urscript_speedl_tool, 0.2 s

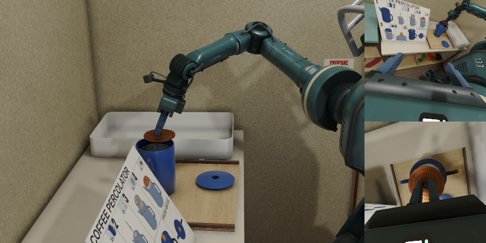R -90 556 1391, -38 92 5, 12 0 99, 15. L 382 398 817, -68 50 53, 53 -17 83, 110. Base. Camera 771, -1 36 93, 100 4 0

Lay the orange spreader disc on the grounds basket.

speedl(in_tool([0.029, 0.032, 0.094, 0.02, 0.00, -0.01]), a=5) # right
rq_move(233) # right
speedl(in_tool([0.000, 0.000, 0.000, 0.00, 0.00, 0.00]), a=5) # left
rq_move(0) # left
set_base([0.000, 0.000, 0.00])
